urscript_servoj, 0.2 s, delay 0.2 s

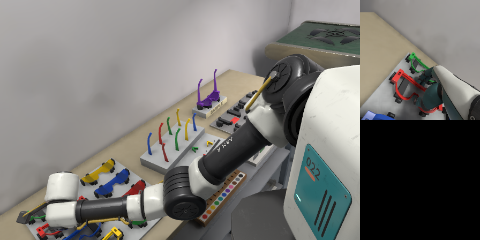R joints 36 5 54 -25 -64 52, 610 -348 25, 0 0 -100, 67 -74 0, 29, tips 15 24 124, 23 68 126, 6 68 125, -10 40 63, -21 39 57. Torso joints 433. Base. Camera 237 183 697, -3 -82 -56, -99 10 -9
servoj([0.6230, 0.0792, 0.9415, -0.4313, -1.1209, 0.9013])
rq_move(178)
set_thumb([0.015, 0.024, 0.124])
set_index([0.023, 0.068, 0.126])
set_middle([0.006, 0.068, 0.125])
set_ring([-0.010, 0.040, 0.063])
set_little([-0.021, 0.039, 0.057])
set_torso([0.433])
set_base([0.000, 0.000, 0.0000])

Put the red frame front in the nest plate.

servoj([0.6447, 0.0883, 1.1414, -0.3853, -1.3181, 0.7942])
rq_move(218)
set_thumb([0.016, 0.038, 0.121])
set_index([0.023, 0.061, 0.124])
set_middle([0.006, 0.060, 0.123])
set_ring([-0.010, 0.040, 0.059])
set_little([-0.021, 0.040, 0.054])
set_base([0.000, 0.000, 0.0005])
